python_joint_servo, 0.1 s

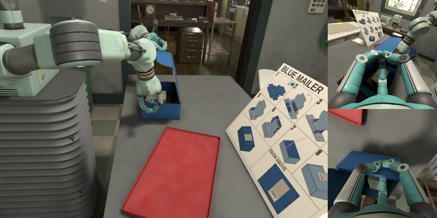R joints 114 34 -116 107 -99 68 81, 516 -114 888, 18 20 -96, -85 52 -5, 4, tips 0 -5 146, 5 3 145, -15 11 146. L joints 74 54 -64 108 -60 30 -97, 555 90 1065, 37 -92 -8, -67 -33 67, 0, tips 0 6 146, 5 -3 145, -9 -4 146. Torso joints 249. Base. Camera 478 -897 1308, 9 88 -47, 100 -8 4
right.servo_j([1.986, 0.586, -2.026, 1.869, -1.725, 1.195, 1.415])
right.gripper.move(0.004)
right.move_thumb(0.000, -0.005, 0.146)
right.move_index(0.005, 0.003, 0.145)
right.move_middle(-0.015, 0.011, 0.146)
left.servo_j([1.287, 0.945, -1.123, 1.879, -1.049, 0.526, -1.695])
left.gripper.move(0.000)
left.move_thumb(0.000, 0.006, 0.146)
left.move_index(0.005, -0.003, 0.145)
left.move_middle(-0.009, -0.004, 0.146)
torso.move(0.249)
base.move(0.000, 0.000, 0.000)

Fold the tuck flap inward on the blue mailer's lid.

right.servo_j([1.976, 0.589, -2.031, 1.866, -1.728, 1.191, 1.418])
right.gripper.move(0.022)
right.move_thumb(0.000, 0.018, 0.131)
right.move_index(-0.020, -0.011, 0.124)
right.move_middle(0.013, -0.008, 0.126)
left.servo_j([1.092, 0.878, -0.945, 1.824, -1.019, 0.537, -2.084])
left.gripper.move(0.025)
left.move_thumb(0.000, -0.016, 0.131)
left.move_index(-0.019, 0.011, 0.124)
left.move_middle(0.020, 0.012, 0.123)
